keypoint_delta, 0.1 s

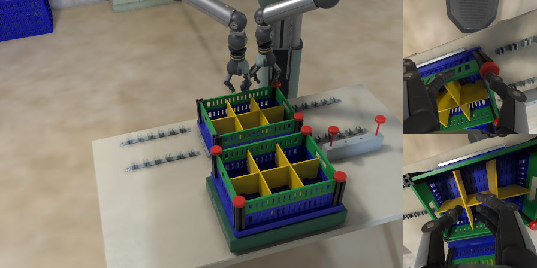R 96 1078 1556, 1 100 0, 100 -1 9, 24, tips 0 -22 145, 23 20 147, 0 20 147, -23 19 147. L 237 1134 1694, 8 100 -3, 99 -9 -14, 59, tips 0 39 145, 23 -100 131, 0 -37 147, -23 -101 131. Base. Camera 1314, -4 65 76, 100 6 0

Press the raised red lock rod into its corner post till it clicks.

R500500500496500500505500501t500500500i500500500m500500500r500500500 L503502500491503502500499501t500500500i500497497m500500500r500498498 B500500500
